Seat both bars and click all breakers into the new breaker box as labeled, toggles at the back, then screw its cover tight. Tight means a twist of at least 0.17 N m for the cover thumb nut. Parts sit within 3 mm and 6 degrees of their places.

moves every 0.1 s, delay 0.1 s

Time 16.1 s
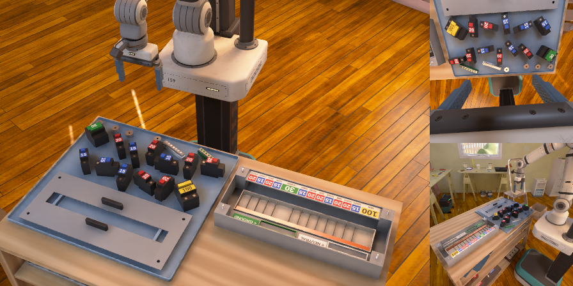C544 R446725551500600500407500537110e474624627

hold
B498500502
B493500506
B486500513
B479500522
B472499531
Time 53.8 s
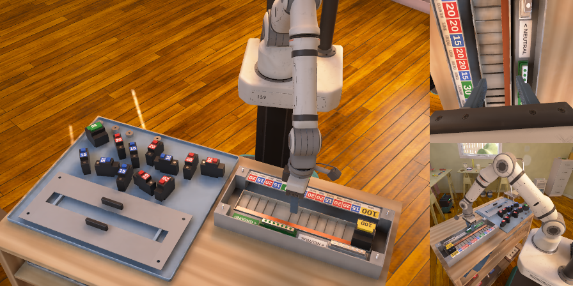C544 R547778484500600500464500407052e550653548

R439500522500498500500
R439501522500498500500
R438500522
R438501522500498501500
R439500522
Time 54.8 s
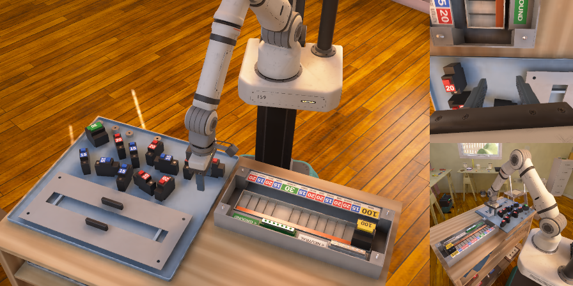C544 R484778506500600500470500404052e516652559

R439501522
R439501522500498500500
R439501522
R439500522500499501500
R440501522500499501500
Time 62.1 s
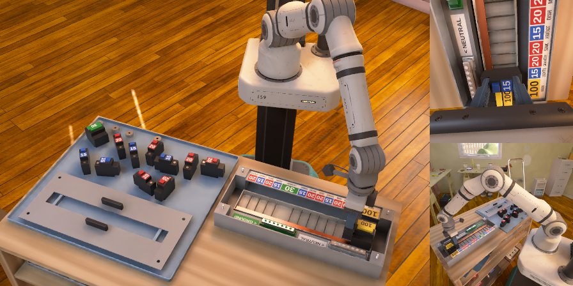C544 R590783470500600500540500592039e573667539

R500509500
R500510500
R500511500
R500510500
R500510500
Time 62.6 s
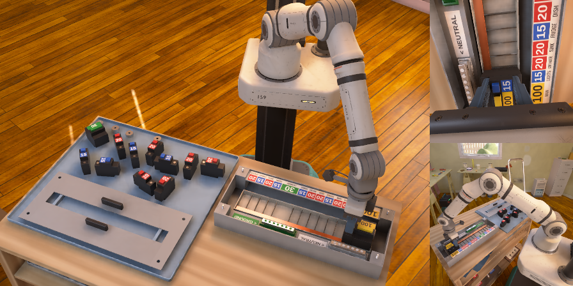C544 R590788469499600500540500592039e574669538

R500515500
R500519500
R500523500
R500524500
hold
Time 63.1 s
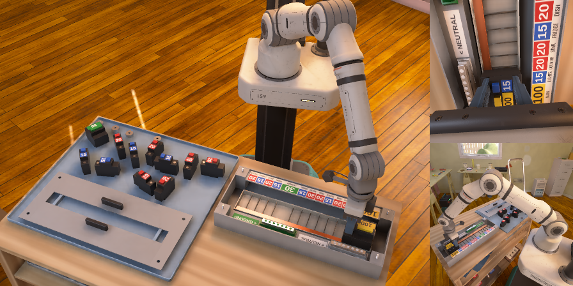C544 R590788469500600500540500592039e574670537

hold
R500512500
R500502500500500500513
R500500500
hold
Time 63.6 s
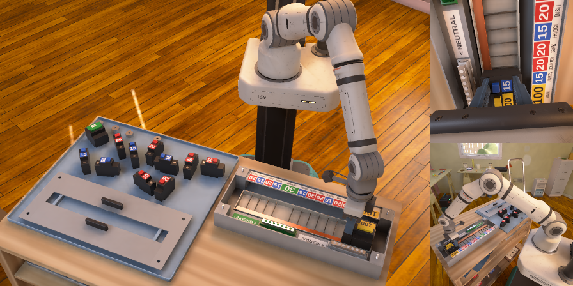C544 R590788469500600500540500592043e573669538

hold
R500499501
R499492501
R495485503
R484478510
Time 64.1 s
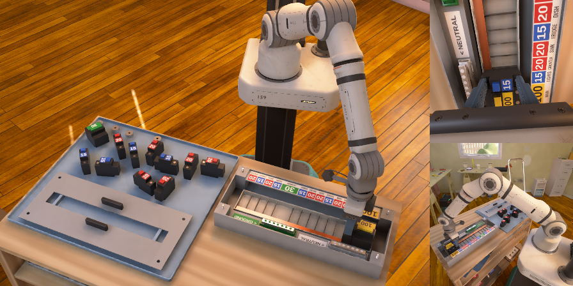C544 R590786470500600500540500592052e573669538

R472477517500499500500
R460482524
R452490530
R448496532501499500500
R448498532
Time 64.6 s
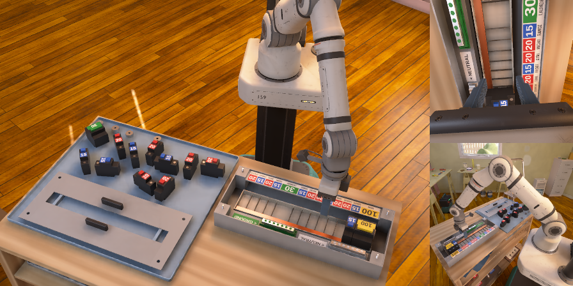C544 R569778482500600500539500592052e561654547

R448500532500499500500
R448501532500499501500
R448501532500498501500
R448501532
R448501532
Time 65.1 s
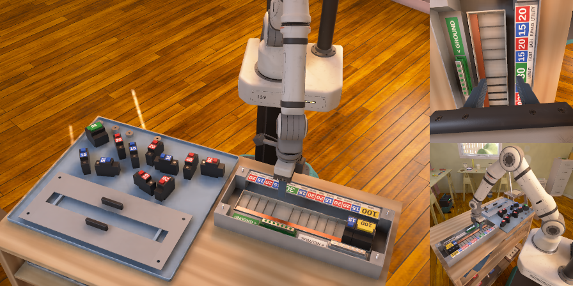C544 R544778497500600499537501593052e550648554

R448500532501499500500
R448500532
R448500532500499500500
R448501532500499500500
R448501532
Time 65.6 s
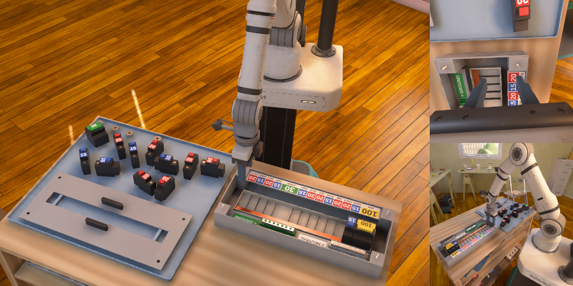C544 R514778515501600500535500594052e532643563

R448501532500499501500
R448501532500498501500
R449501531
R452501529
R459503525
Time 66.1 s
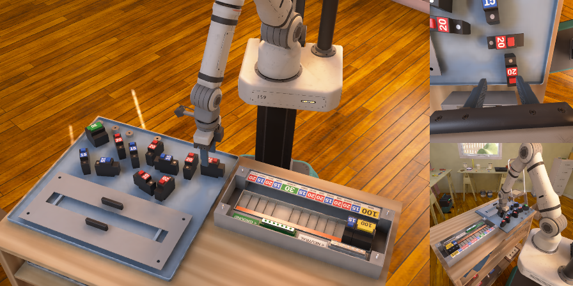C544 R490779530501600499533501594052e520642570

R468504520
R480507512
R490508505
R497506501
hold
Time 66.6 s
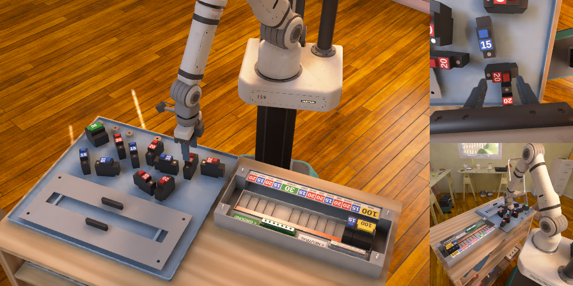C544 R478782537500600499533500594052e511645573

hold
hold
R500506501
R500513501
R500517501
R500516500
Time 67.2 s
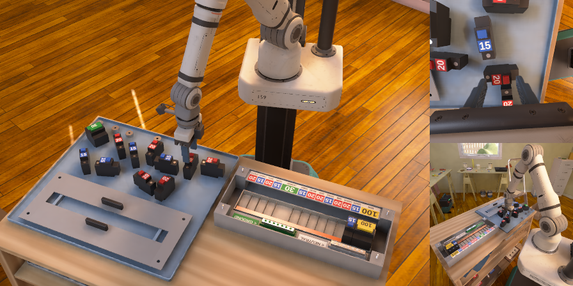C544 R478785537500600500533500594052e509646572

R501512500
R501507500500499500460
R500503500500499500460
R500501500500500500460
R500500500500500500460
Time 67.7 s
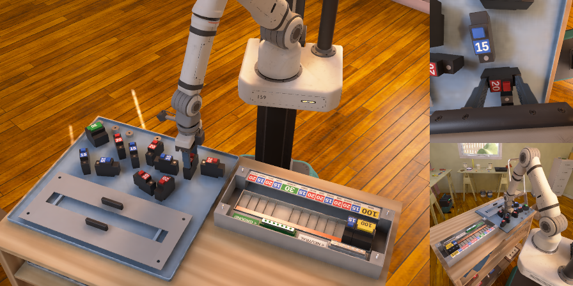C544 R478790537500600500532500595045e507650569

R500500500500500500490
R500500500500500500490
R500498500500500500490
R500492500
R500483500
R501469499
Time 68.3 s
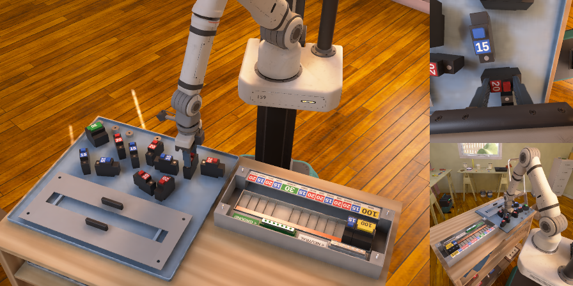C544 R478788537500600500532500595039e508648570

R505460498500499500500
R514459492500494500500
R524466486500487500500
R532476479500477500500
R538485476500469500500
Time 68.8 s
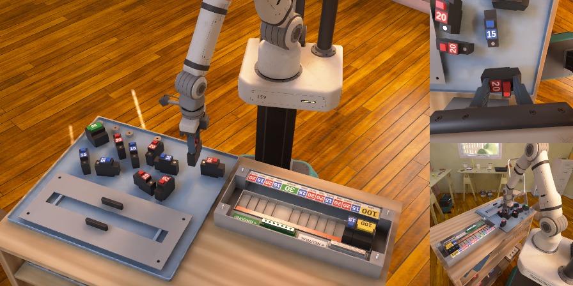C544 R485770533500600500520500598039e521638577

R541493474500463499500
R542498474500460499500
R541500474500459500500
R541501474500460500500
R542502474500460500500
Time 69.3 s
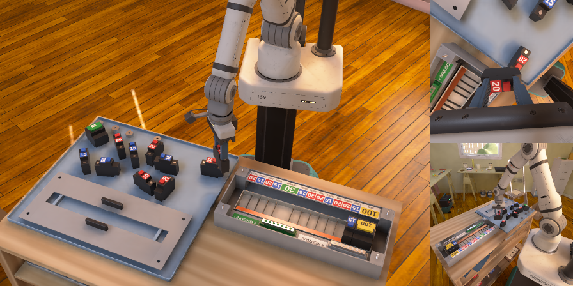C544 R504768521500600500460500592039e530637573

R542503474500459499500
R542502473500459499500
R541502474500459499500
R542502474500459500500
R542502474499460500500
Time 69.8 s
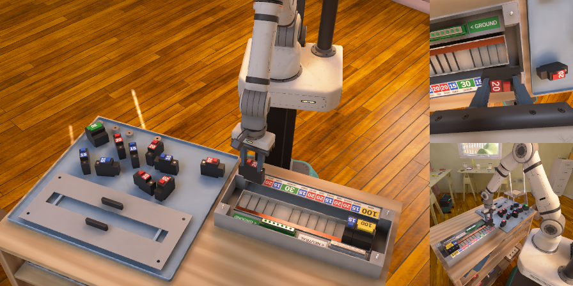C544 R526769507500600500409500541039e540640565

R542501474499460500500
R541501474500459499500
R541502474500459499500
R541502474500459500500
R542502475500459500500
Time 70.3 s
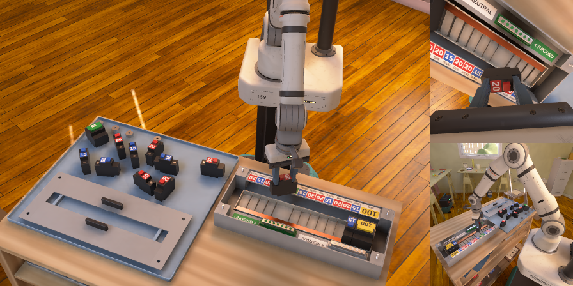C544 R550770493500600500407500463039e553646556

R542502474500460500500
R541503474500464499500
R541503474499469499500
R540505475499476500500
R538509477500482500500
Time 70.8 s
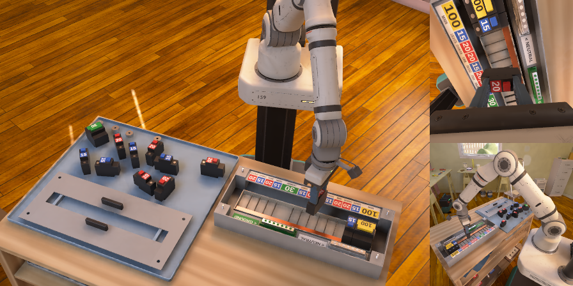C544 R570772481500600500445501417039e562652549

R530516482500490500500
R520521488500496499500
R510518494499499499500
R504513497
R501506500
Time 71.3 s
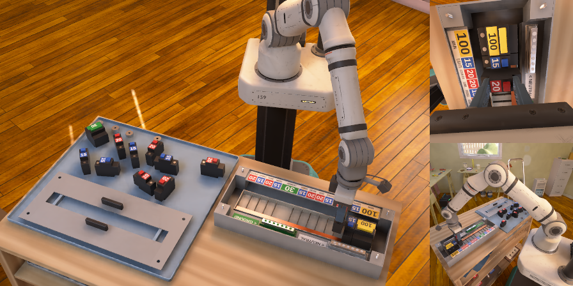C544 R583780472500600500460501408039e569662542

hold
hold
hold
hold
R500502500
R501504499
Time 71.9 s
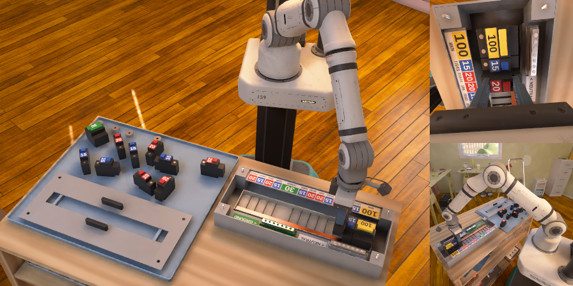C544 R584782472501600500460500408039e569663541

R501507499
R501508500
R500509501
R500509501
R500510500
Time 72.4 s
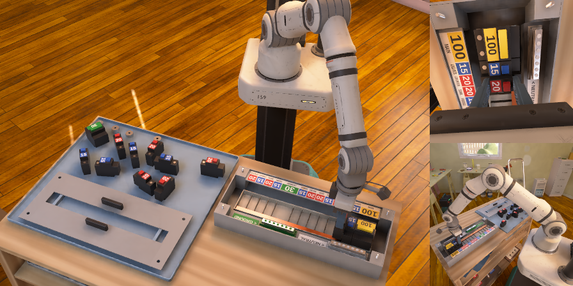C544 R584786472501600500460500408039e570665540

R500511500
R500511500
R500514501
R500518501
R500522501
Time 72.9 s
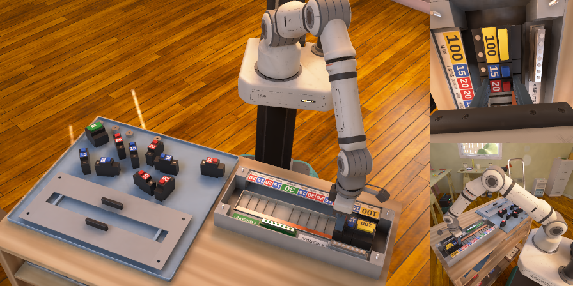C544 R584788472501600499460500408039e570667538

R500523501
hold
hold
R499511501
R499502500500500500513
R499500501
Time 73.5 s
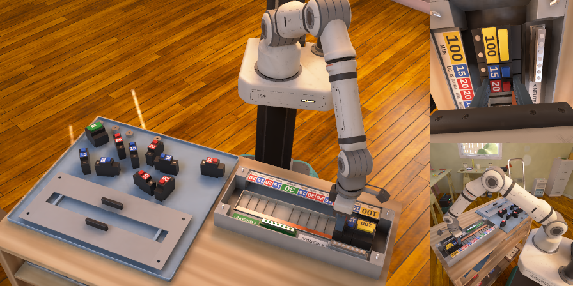C544 R584788472500600500460500408039e570667538

hold
hold
hold
hold
R500498500
R499492501
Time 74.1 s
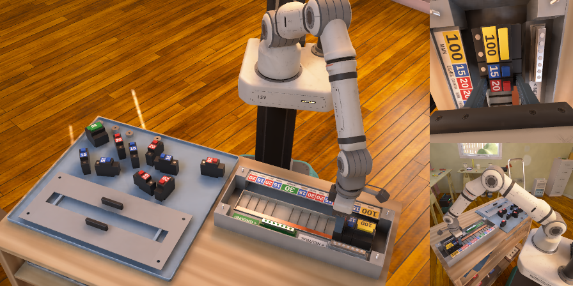C544 R584788472500600500460500408052e570667539

R495485503
R484479510
R471477517
R459482524
R451489529
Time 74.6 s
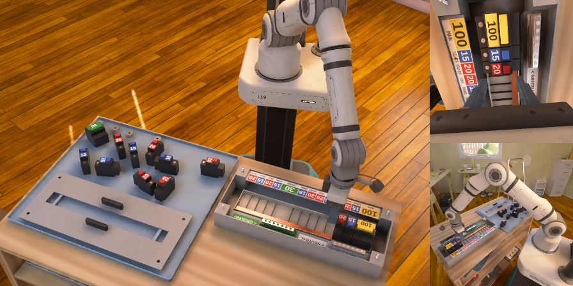C544 R578780476500600499460500408052e566659544

R448496532
R447499532501501500500
R447500532
R447500532
R448500532
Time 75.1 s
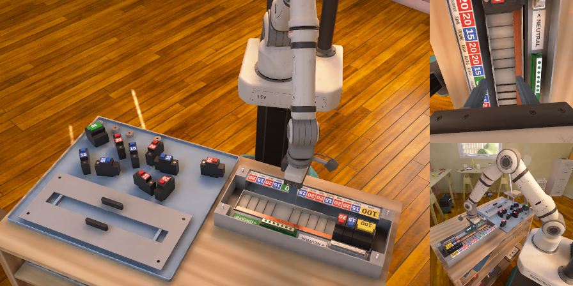C544 R551778491501600500459500409052e552649552

R448501532
R447501531500501501500
R447501532
R447500532
R447500532
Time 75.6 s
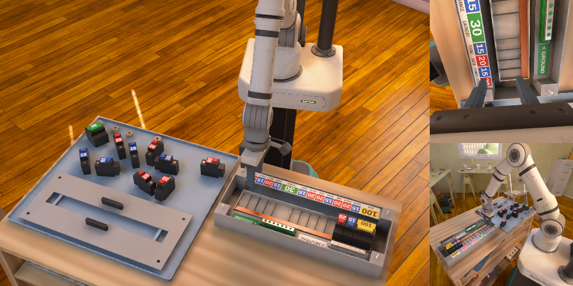C544 R524778508501600499458500409052e537644560

R447500532500501500500
R448501532
R447501531
R447501531501501501500
R447501532
